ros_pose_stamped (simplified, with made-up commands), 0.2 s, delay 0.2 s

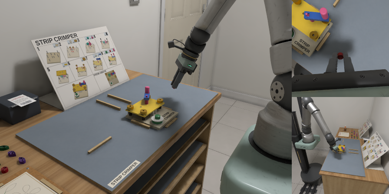R 475 -193 91, 30 25 -92, 64 -77 0, 15. Base. Camera 23 670 486, 51 -74 -43, -82 -57 1
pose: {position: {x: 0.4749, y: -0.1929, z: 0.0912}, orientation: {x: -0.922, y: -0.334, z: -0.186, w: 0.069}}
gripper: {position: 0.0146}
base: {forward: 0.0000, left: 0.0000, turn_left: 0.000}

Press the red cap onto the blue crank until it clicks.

pose: {position: {x: 0.5030, y: -0.1112, z: 0.1154}, orientation: {x: -0.954, y: -0.299, z: -0.013, w: 0.005}}
gripper: {position: 0.0000}
